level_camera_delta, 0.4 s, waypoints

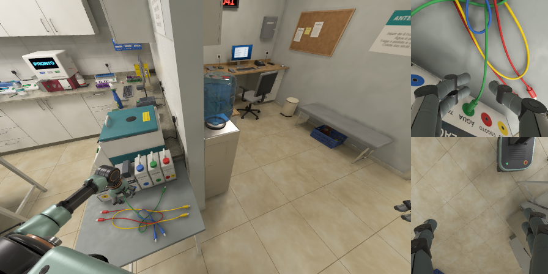R 560 353 118, 0 100 0, -97 0 26, 126, tips 0 -75 146, 12 74 147, -12 74 147. L -436 744 361, -4 100 3, -59 0 -81, 27, tips 0 23 146, 12 -21 146, -12 -21 147. Base. Head 15 40. Camera 1655, 0 64 77, 100 0 0

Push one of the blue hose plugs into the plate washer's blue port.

R500500500500500500500 L549500459500417500499t500500500i500500500m500500500 B500500500
